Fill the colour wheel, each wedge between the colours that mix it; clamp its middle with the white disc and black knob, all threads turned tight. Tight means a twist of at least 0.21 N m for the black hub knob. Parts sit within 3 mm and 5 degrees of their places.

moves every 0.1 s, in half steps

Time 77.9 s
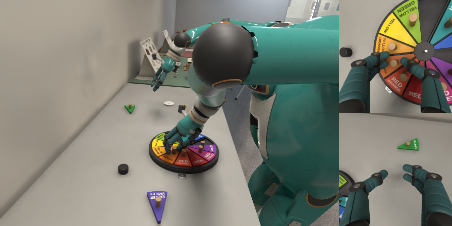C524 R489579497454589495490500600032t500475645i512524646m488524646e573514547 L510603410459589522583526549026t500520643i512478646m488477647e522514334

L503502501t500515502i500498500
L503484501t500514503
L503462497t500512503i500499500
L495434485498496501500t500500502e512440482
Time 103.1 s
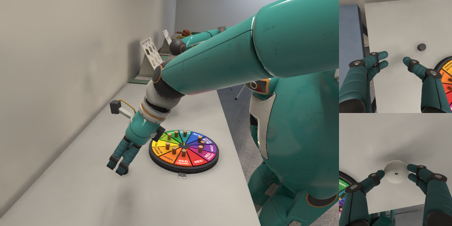C524 R512593495500600502529498596049t500468645i512532646m488535646e569523544 L477579357454588513528500596032t500525646i512476646m488476647e548496297

R515502375500464500500e439518455
R514502374499464498500
R514502374499462498500
R517502375499462498500
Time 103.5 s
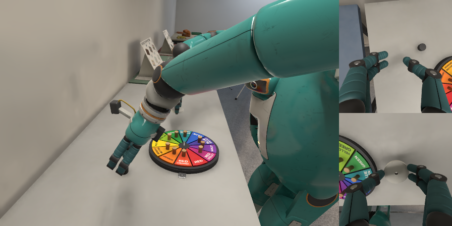C524 R515593468500600502501498600049t500468645i512532646m488535646e555527533 L477579357454588513528500596032t500525646i512476646m488476647e548496297

R517502375500464500500
R515500375498464501500
R515502375497464499500
R515504375499464498500
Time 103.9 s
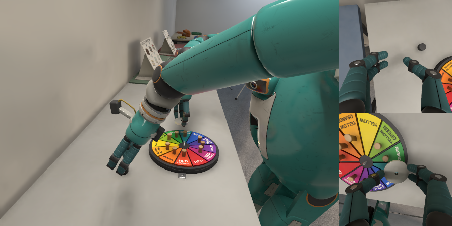C524 R518593444500600501477499597049t500468645i512532646m488535646e541532515 L477579357454588513528500596032t500525646i512476646m488476647e548496297

R515510380500466500500
R514518393498468501500
R508532429498480501500
R503540468
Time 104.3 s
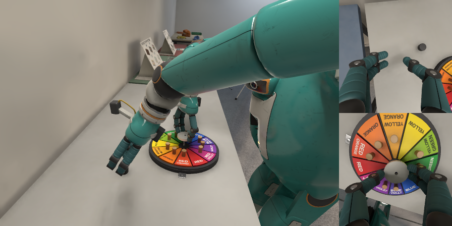C524 R520599421499600502456498590049t500468645i512532646m488535646e534535495 L477579357454588513528500596032t500525646i512476646m488476647e548496297

R501528493
hold
hold
hold
R498498501
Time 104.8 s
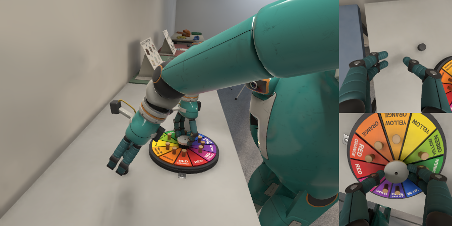C524 R521601421499600501457499590049t500468645i512532646m488535646e535537494 L477579357454588513528500596032t500525646i512476646m488476647e548496297

R496498502
R496500502
R498504501
R500506500
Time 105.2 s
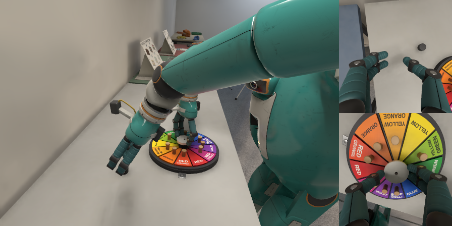C524 R520601421499600501457499590049t500468645i512532646m488535646e535537494 L477579357454588513528500596032t500525646i512476646m488476647e548496297

R500506500502500499500
R500504500
R500504500
hold
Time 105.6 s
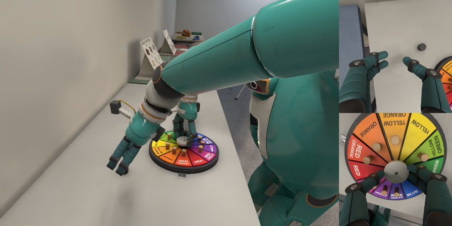C524 R520602421500600502457498590049t500468645i512532646m488535646e535538494 L477579357454588513528500596032t500525646i512476646m488476647e548496297

hold
hold
R500506500
R500512500
R500516500
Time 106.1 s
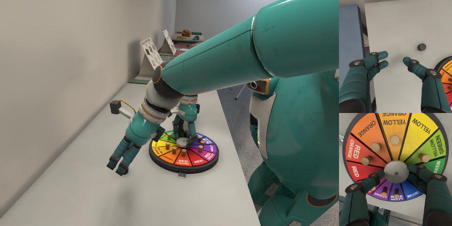C524 R520604421500600502457498590049t500468645i512532646m488535646e535538494 L477579357454588513528500596032t500525646i512476646m488476647e548496297

R500514500
R500510500
R500506500
hold
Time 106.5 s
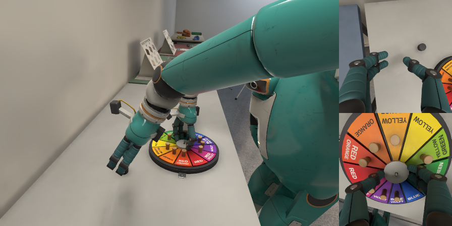C524 R520606421500600502457498590049t500468645i512532646m488535646e535539494 L477579357454588513528500596032t500525646i512476646m488476647e548496297

hold
hold
Rt500502500i500498500 L497504512498480495500t500507500i500493500m500493500
Rt500499500i500499500m500499500 L494508527498456490500
R500502500t500498500i500502500m500502500 L491510543498436486500
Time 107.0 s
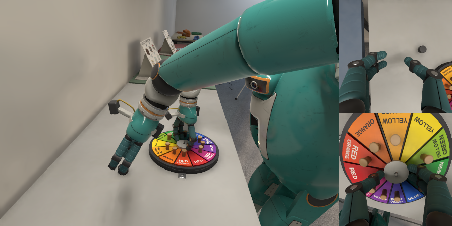C524 R520606421500600502457498590050t500467645i512533647m488535646e535540493 L476580359456590506512499599040t500529646i512472647m488472647e544497302

Rt500497500i500503500m500503500 L487512550497420484500e424504590
Rt500496500i500504500m500505500 L487514554500414480500e426506600
Rt500493500i500506500 L487514554503412481500
Rt500493500i500506500m500502500 L485512555506412484500
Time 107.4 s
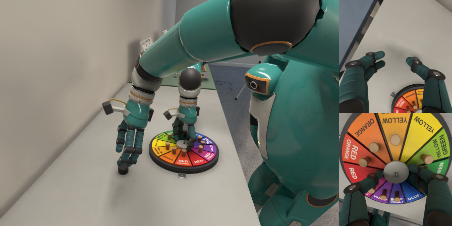C524 R520606421500600502457498590055t500465645i512535646m488538646e535540493 L474583369470594486460500592045t500532646i512469646m488470647e529499321

R500498500t500494500i500506500 L487514554509412485500
R501480502t500498500 L486514552514412487500
R501458502i500501500 L486514552515410489500
R498432505499502503500t500501500i500499500 L487518550516412493500
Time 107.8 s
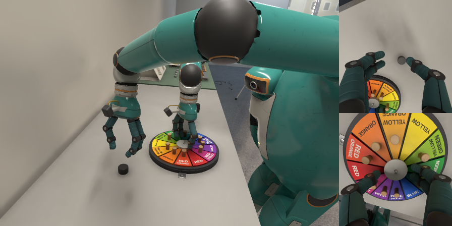C524 R520603421499600502457498590064t500459645i512541646m488540646e534537494 L472586380492598482412501547045t500532646i512469646m488470647e521506337

R493416518496506506500 L490524546518412496500
R481430552494508511500 L491532535517414499500
R467456584493512514500 L494540522516420502500
R461476600494514516500 L498540510512440501500
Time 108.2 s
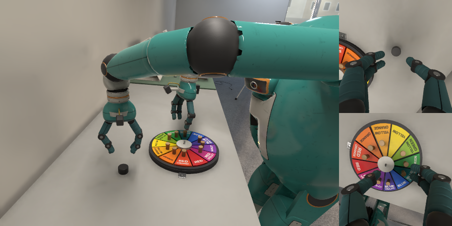C524 R516587432492600498463499593063t500459645i512540646m488540646e537529506 L470593389504600496403503477045t500532646i512469646m488470647e520513342

R458484604493514518500 L499532503508462503500
R459486606493512518500 L499518498505482502500
R459488606495512518500
R459488606495514518500 L500500500
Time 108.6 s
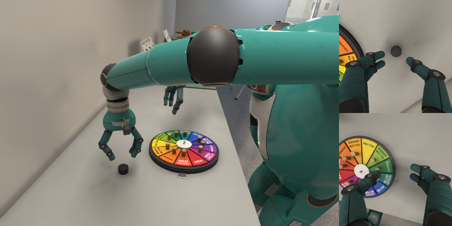C524 R507584455478597494472499596063t500459645i512540646m488540646e549526527 L470597390503600501408503460045t500532646i512469646m488470647e520516340

R458488604495514518500
R459488606496514519500
R458488604497514519500
R458488604497514519500
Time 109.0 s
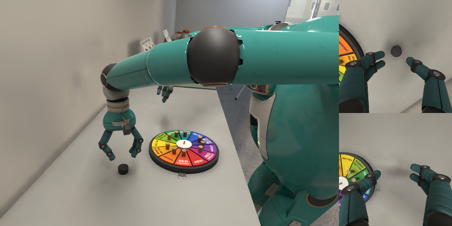C524 R499582474466594494481500598063t500459645i512540646m488540646e563522541 L470598390503600501408503460045t500532646i512469646m488470647e520516340

R459488599497512519500
R467490584498510516500
R476492563499508512500e531482517
R487496534
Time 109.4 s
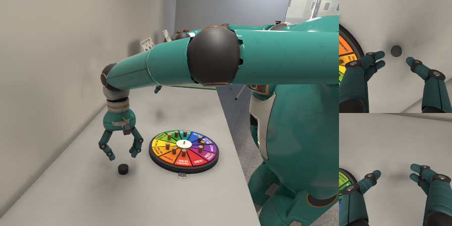C524 R490579494454589495489500599063t500459645i512540646m488540646e573519547 L470598390503600501408503461045t500532646i512469646m488470647e520516340

R496498511
hold
hold
L498516496
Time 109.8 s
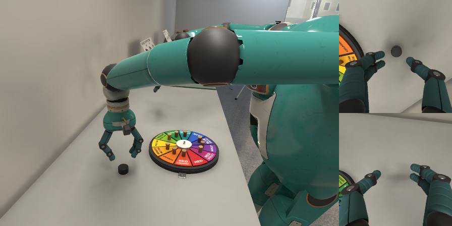C524 R489579497453588496490500600063t500459645i512540646m488540646e574518547 L470598390503600501408503461045t500532646i512469646m488470647e520516340

L497534493498500501500
L499544494
L501540497
L499532498
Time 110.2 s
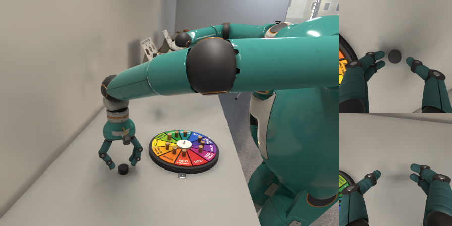C524 R489579497453588496490500600063t500459645i512540646m488540646e574518547 L470606389503600500408503460045t500532646i512469646m488470647e520520342

L499522498
L500514500
L500508500
hold
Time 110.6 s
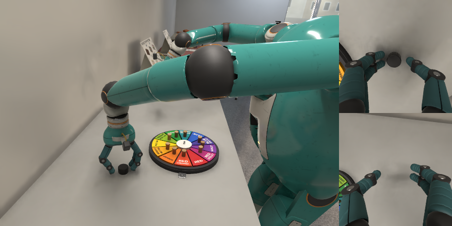C524 R489579497453588496490500600063t500459645i512540646m488540646e574518547 L469609389503600500408503461045t500532646i512469646m488470647e520523342

hold
hold
Lt500495500i500505500m500506500
hold
Lt500495500
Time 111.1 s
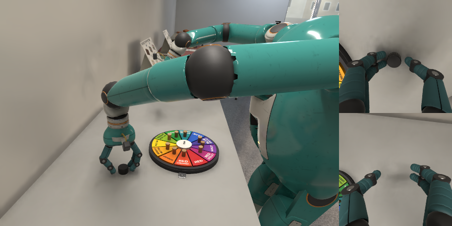C524 R489579497453588496490500600063t500459645i512540646m488540646e574518547 L470609389503600500408503461037t500528646i512473646m488474647e520523342

Lt500495500i500505500m500506500
Lt500495500i500505500m500506500
Lt500495500m500506500
Lt500495500i500505500m500506500
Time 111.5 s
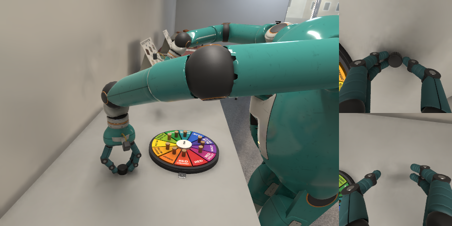C524 R489579497453588496490500600063t500459645i512540646m488540646e574518547 L470609389503600500408503461028t500523646i512478646m488479647e520523342

Lt500499500i500505500m500501499
Lm500501499
Li500505500
Lt500497499i500501500m500502499
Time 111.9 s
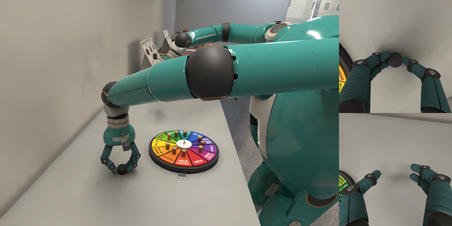C524 R489579497453588496490500600063t500459645i512540646m488540646e574518547 L470609389503600500408503461026t500524646i512482647m488479647e520523342

Lt500493498i500502499m500505499
Lt500489497i500505498m500508498
Lt500487496i500508497m500510497
Lt500489496
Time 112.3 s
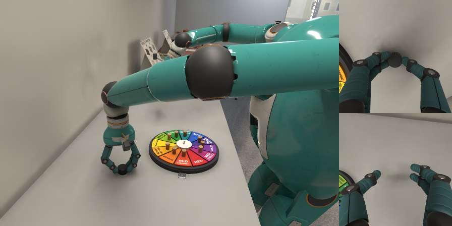C524 R489579497453588496490500600063t500459645i512540646m488540646e574518547 L469609389503600500408503461024t500521646i512481646m488480647e520523342

Lt500489496
Lm500510497
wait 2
L500476500
L503450503500498500500e500462489
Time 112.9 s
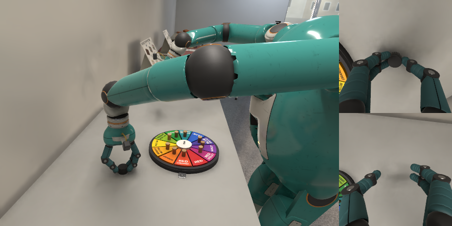C524 R489579497453588496490500600063t500459645i512540646m488540646e574518547 L470609389503600500408503461023t500521645i512482646m488480647e520522342

L514424511501484502500e502442484
L534418522500470500500
L562438542500462500500
R500502500 L590474561499460498500
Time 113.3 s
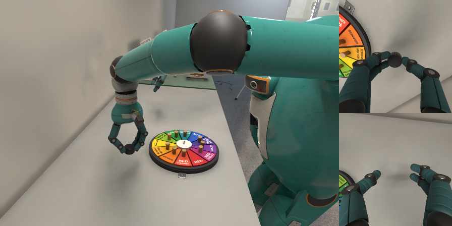C524 R489579497453588496490500600063t500459645i512540646m488540646e574518547 L477592394501600501417502444023t500521645i512482646m488480647e521509338

L602494568499460498500
L603498570499458498500
L606500571500458500500
L603500570500458500500
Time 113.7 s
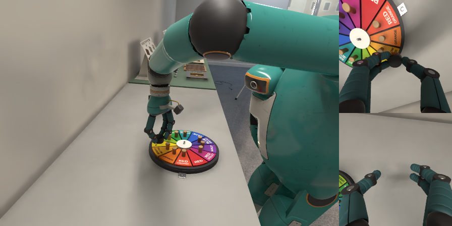C524 R489579497453588496490500600063t500459645i512540646m488540646e574518547 L497591407501600502435502424023t500521645i512482646m488480647e521504343

L600506567499460498500
L590514561499464498500
L560528541500478500500
L529536520e497514528
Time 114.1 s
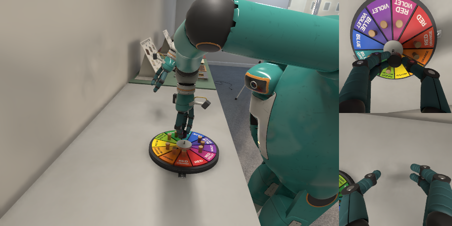C524 R489579497453588496490500600063t500459645i512540646m488540646e574518547 L518595422500600502458502409023t500521645i512482646m488480647e519504353

L511526506
hold
hold
hold
L499500498
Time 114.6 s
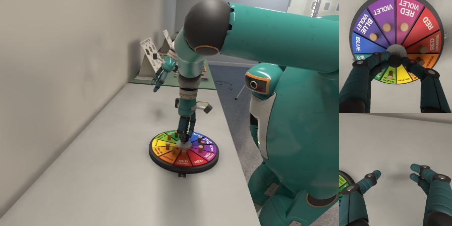C524 R489579497453588496490500600063t500459645i512540646m488540646e574518547 L519598423501600502458502409023t500521645i512482646m488480647e519505355

L498502496
L498506496502500499500
L499506498
L500506500
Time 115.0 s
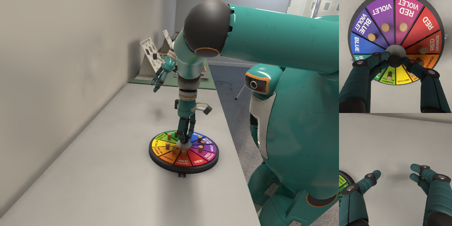C524 R489579497453588496490500600063t500459645i512540646m488540646e574518547 L519599422501600503458503409023t500521645i512482646m488480647e519506354

L500506500
L500506500
L500508500
hold
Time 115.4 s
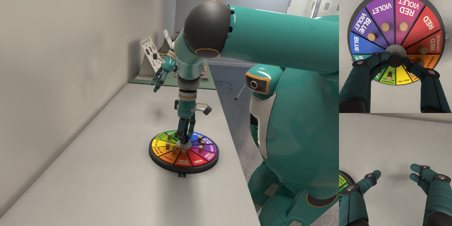C524 R489579497453588496490500600063t500459645i512540646m488540646e574518547 L519599422501600503458503409023t500521645i512482646m488480646e519506354

hold
L502500499
L502494499
L502496499
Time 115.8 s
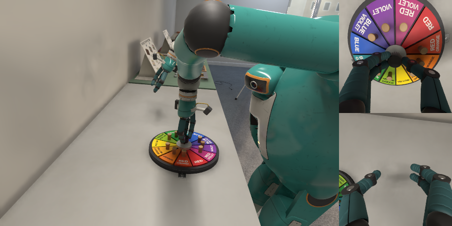C524 R489579497453588496490500600063t500459645i512540646m488540646e574518547 L519599422501600503458503409023t500521645i512482646m488480646e519506354

L500500500
L500506500
L500508500
L500506500
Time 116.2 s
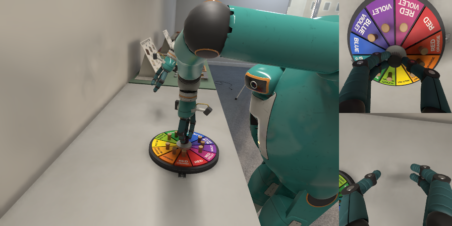C524 R489579497453588496490500600063t500459645i512540646m488540646e574518547 L519600422501600503458503409023t500521645i512482646m488480646e519506354

L500504500
hold
hold
hold
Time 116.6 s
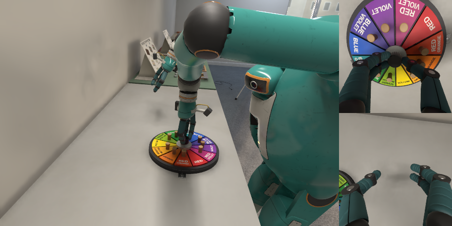C524 R489579497453588496490500600063t500459645i512540646m488540646e574518547 L519600422501600503458503409023t500521645i512482646m488480647e519507354

L500500500500508500500
L500502500500522500500
L500504500500540500500
L498506501500560500500
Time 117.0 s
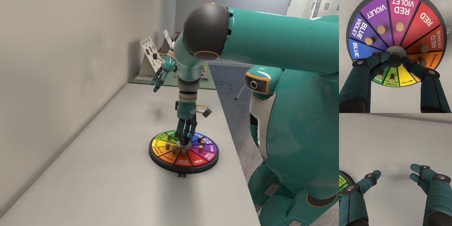C524 R489579497453588496490500600063t500459645i512540646m488540646e574518547 L519601422501600503444503417023t500521645i512482646m488480647e519507354

L497504499502586499500
L497502499502604499500e499502503
L497504499502614499500
L498504501503616501500
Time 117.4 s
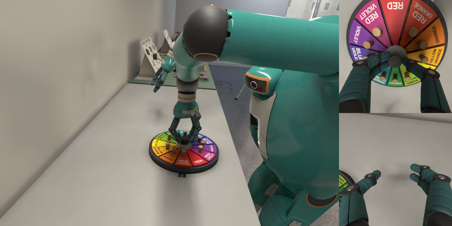C524 R489579497453588496490500600063t500459645i512540646m488540646e574518547 L519601422503600501403503475023t500521645i512482646m488480646e519508354

L498502501503616501500
L498502501502616499500
L500504500502616499500e500502509
L500502500502616499500
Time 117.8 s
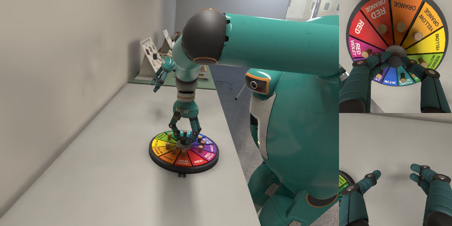C524 R489579497453588496490500600063t500459645i512540646m488540646e574518547 L519601422503600500418503557023t500521645i512482646m488480647e519509355

L500502500502616499500
L500504500502616499500
L500502500502614499500
L500502500500616500500e501498506
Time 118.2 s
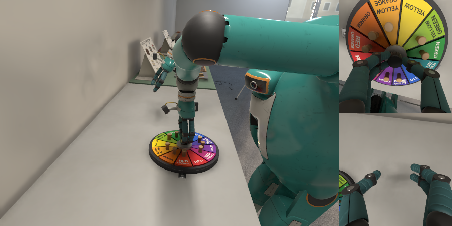C524 R489579497453588496490500600063t500459645i512540646m488540646e574518547 L519601423502600498490502599023t500521645i512482646m488480646e519510356

L499504498502616499500
L501502497502616499500
L501502497502614499500e500496500
L501504497502616499500
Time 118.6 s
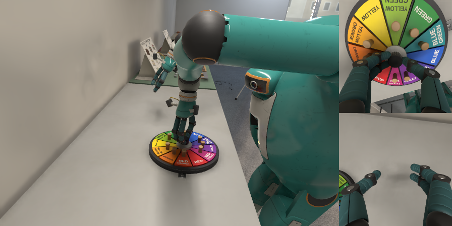C524 R489579497453588496490500600063t500459645i512540646m488540646e574518547 L519601423499600498569502573023t500522645i512482646m488481646e519510357

L501502497502616499500
L501502497502616499500
L499504498502616499500e500496496
L498502496502616499500
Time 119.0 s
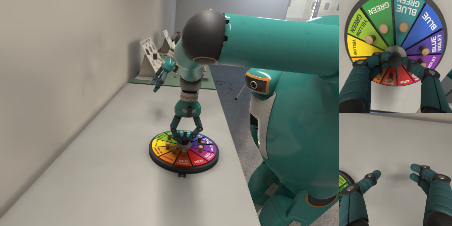C524 R489579497453588496490500600063t500459645i512540646m488540646e574518547 L519601423498600499600502495023t500522645i512483646m488481646e519509356

L498502496502614499500
L498502496502614499500
L498502496502616499500
L498502496502612499500e500498496
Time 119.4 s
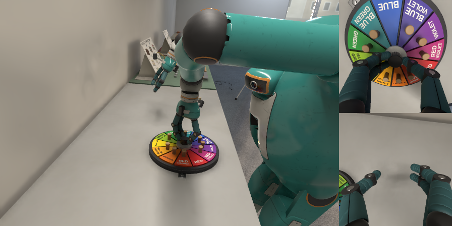C524 R489579497453588496490500600063t500459645i512540646m488540646e574518547 L520601423498600502561502421023t500522645i512482646m488481646e519509354

L498502496502590499500
L498502496500566500500
L497502499500536500500
hold
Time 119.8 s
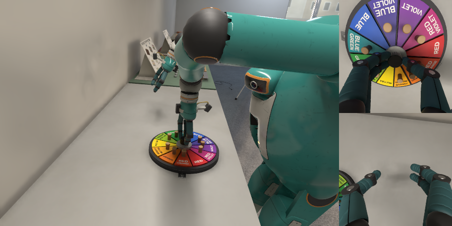C524 R489579497453588496490500600063t500459645i512540646m488540646e574518547 L520601423499600502515503401023t500521645i512482646m488481646e519509354

hold
hold
L497502499500492500500t500494499i500504499m500504499
L497502499500484500500t500499500i500501500m500501500
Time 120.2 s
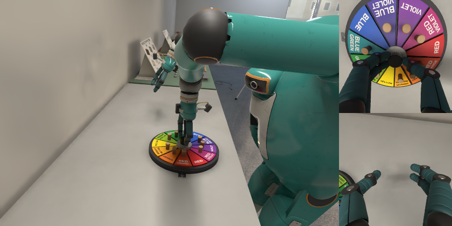C524 R489579497453588496490500600063t500459645i512540646m488540646e574518547 L520601422499600503516503401023t500522645i512482646m488481646e519509354

L499502498500464500500t500502500i500498500m500499500
L499502498498440501500t500503500i500497500m500497500
L497502499498412501500i500497500
L498500501498394501500e500496509
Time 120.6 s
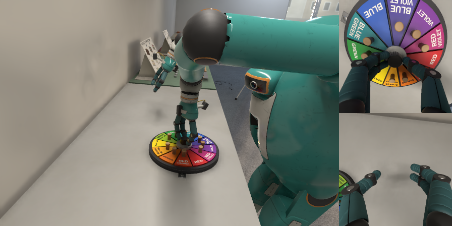C524 R489579497453588496490500600063t500459645i512540646m488540646e574518547 L519601422498600502555502416029t500524646i512479646m488478647e519510354

L501500502498384501500
L501500502498382501500
L500500500498384501500
L501498502498384501500i500498500m500499500e501498506
